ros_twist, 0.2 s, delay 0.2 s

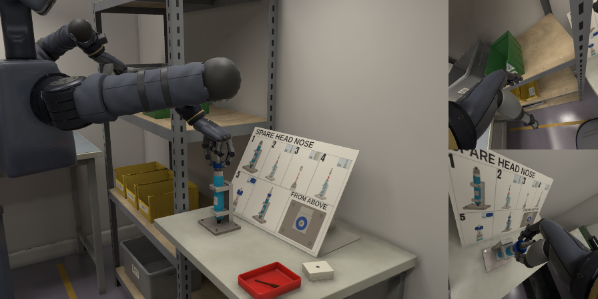R 469 -274 204, 1 0 -100, 52 -86 1, 25, tips 16 26 124, 24 66 125, 6 66 125, -10 43 56, -22 41 51. L 385 125 389, 0 0 -100, -100 0 0, 96, tips 15 12 123, 21 -106 124, 4 -106 125, -13 -107 122, -28 -104 102. Base. Camera -326 -1102 532, 68 69 -25, 71 -71 -1

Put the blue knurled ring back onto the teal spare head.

right_twist: {linear: {x: -0.002, y: -0.003, z: 0.000}, angular: {x: 0.00, y: -0.02, z: 1.02}}
right_gripper: {position: 0.029}
right_thumb: {thumb_x: -0.002, thumb_y: -0.026, thumb_z: 0.001}
right_index: {index_x: 0.001, index_y: 0.023, index_z: 0.001}
right_middle: {middle_x: -0.001, middle_y: 0.023, middle_z: 0.003}
right_ring: {ring_x: 0.000, ring_y: 0.000, ring_z: 0.000}
right_little: {little_x: 0.000, little_y: 0.000, little_z: 0.000}
left_twist: {linear: {x: 0.000, y: 0.000, z: 0.000}, angular: {x: 0.00, y: 0.00, z: 0.00}}
left_gripper: {position: 0.096}
left_thumb: {thumb_x: 0.000, thumb_y: 0.000, thumb_z: 0.000}
left_index: {index_x: 0.000, index_y: 0.000, index_z: 0.000}
left_middle: {middle_x: 0.000, middle_y: 0.000, middle_z: 0.000}
left_ring: {ring_x: 0.000, ring_y: 0.000, ring_z: 0.000}
left_little: {little_x: 0.000, little_y: 0.000, little_z: 0.000}
cmd_vel: {linear: {x: 0.000, y: 0.000}, angular: {z: 0.00}}
